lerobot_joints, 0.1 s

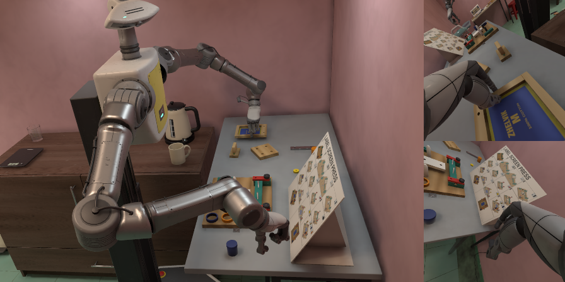R joints -9 70 -7 121 75 -51 -18, 465 -440 152, 0 -1 -100, 74 67 0, 17, tips 16 27 122, 17 75 123, 7 47 80, -11 43 71. L joints 42 73 -76 70 136 -63 -116, 469 535 31, 0 0 -100, 11 99 0, 1, tips 17 -38 134, 17 -64 135, 7 -48 74, -11 -44 65. Torso joints 909. Base. Camera 399 -1259 922, -7 89 -45, 99 3 -11
{"right_j1.pos": -9.4, "right_j2.pos": 69.7, "right_j3.pos": -6.5, "right_j4.pos": 120.8, "right_j5.pos": 75.3, "right_j6.pos": -51.4, "right_j7.pos": -18.2, "right_grip.pos": 17, "right_thumb_x.pos": 15.9, "right_thumb_y.pos": 27.4, "right_thumb_z.pos": 121.8, "right_index_x.pos": 17.3, "right_index_y.pos": 74.6, "right_index_z.pos": 123.2, "right_middle_x.pos": 6.9, "right_middle_y.pos": 46.9, "right_middle_z.pos": 79.9, "right_ring_x.pos": -10.7, "right_ring_y.pos": 43.4, "right_ring_z.pos": 71.2, "left_j1.pos": 41.8, "left_j2.pos": 73.4, "left_j3.pos": -75.8, "left_j4.pos": 70.2, "left_j5.pos": 136.2, "left_j6.pos": -63.3, "left_j7.pos": -115.7, "left_grip.pos": 1, "left_thumb_x.pos": 16.5, "left_thumb_y.pos": -38.4, "left_thumb_z.pos": 134.4, "left_index_x.pos": 16.9, "left_index_y.pos": -63.9, "left_index_z.pos": 135.4, "left_middle_x.pos": 7.2, "left_middle_y.pos": -47.6, "left_middle_z.pos": 73.8, "left_ring_x.pos": -10.8, "left_ring_y.pos": -43.7, "left_ring_z.pos": 64.9, "t1.pos": 909.0, "forward.pos": 0.0, "left.pos": 0.0, "turn_left.pos": 0.0}

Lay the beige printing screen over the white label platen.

{"right_j1.pos": -9.5, "right_j2.pos": 69.6, "right_j3.pos": -6.5, "right_j4.pos": 120.7, "right_j5.pos": 75.3, "right_j6.pos": -51.3, "right_j7.pos": -18.3, "right_grip.pos": 17, "right_thumb_x.pos": 16.5, "right_thumb_y.pos": 28.0, "right_thumb_z.pos": 121.8, "right_index_x.pos": 16.9, "right_index_y.pos": 74.6, "right_index_z.pos": 123.2, "right_middle_x.pos": 6.9, "right_middle_y.pos": 46.9, "right_middle_z.pos": 80.0, "right_ring_x.pos": -10.7, "right_ring_y.pos": 43.4, "right_ring_z.pos": 70.8, "left_j1.pos": 44.6, "left_j2.pos": 78.3, "left_j3.pos": -77.7, "left_j4.pos": 80.2, "left_j5.pos": 136.1, "left_j6.pos": -60.0, "left_j7.pos": -110.5, "left_grip.pos": 0, "left_thumb_x.pos": 20.4, "left_thumb_y.pos": -72.8, "left_thumb_z.pos": 118.1, "left_index_x.pos": 23.8, "left_index_y.pos": -30.6, "left_index_z.pos": 118.6, "left_middle_x.pos": 7.2, "left_middle_y.pos": -47.6, "left_middle_z.pos": 70.9, "left_ring_x.pos": -10.8, "left_ring_y.pos": -44.8, "left_ring_z.pos": 61.9, "t1.pos": 909.7, "forward.pos": 0.0, "left.pos": 0.0, "turn_left.pos": 0.0}
